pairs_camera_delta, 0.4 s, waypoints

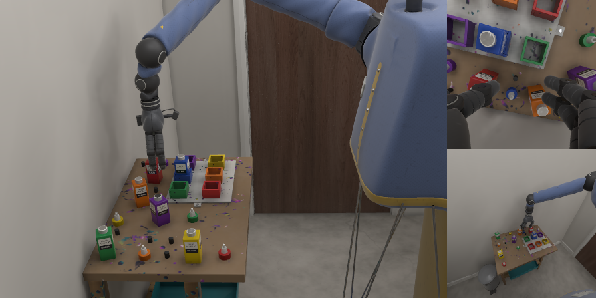R -216 28 1726, 7 90 43, 10 42 -90, 69, tips 0 -46 176, 15 45 178, -15 45 178. Base. Camera 946, -6 -89 -46

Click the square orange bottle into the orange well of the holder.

position x=-55 y=+31 z=-44 rotation rx=-0.4 ry=-9.9 rz=-4.8 grip=+1 thumb thumb_x=+0 thumb_y=-1 thumb_z=+0 index index_x=+0 index_y=+0 index_z=+0 middle middle_x=+0 middle_y=+0 middle_z=+0 | base forward=+0 left=+0 turn_left=+0.0
